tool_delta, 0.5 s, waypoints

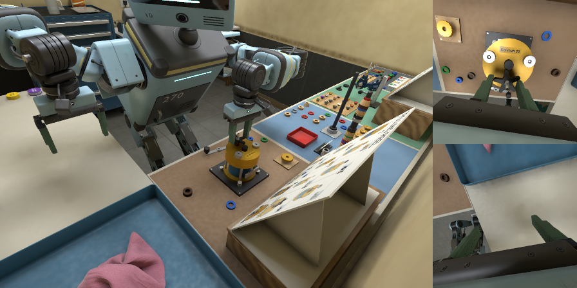R -319 367 474, 0 100 0, -75 0 -66, 110. L 100 435 614, 0 100 0, -82 0 -57, 48. Base. Camera 577, 4 61 79, 100 -6 0

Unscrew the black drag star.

R500500500 L496502500500500373490 B500500500
